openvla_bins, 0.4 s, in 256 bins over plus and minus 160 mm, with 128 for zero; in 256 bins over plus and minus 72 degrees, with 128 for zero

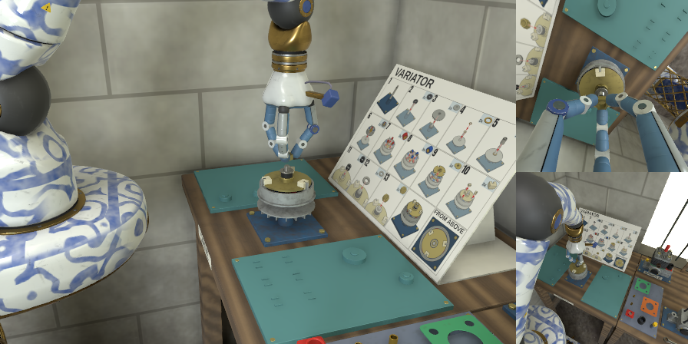R 53 -37 865, 0 92 40, -96 11 -24, 14, tips 0 -15 146, 13 7 146, -13 8 146. Base. Camera 1265, 0 -92 -40

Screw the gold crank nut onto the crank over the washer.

128 142 135 128 128 128 1 128 128 128 129 127 129 128 128 128 128 128 128
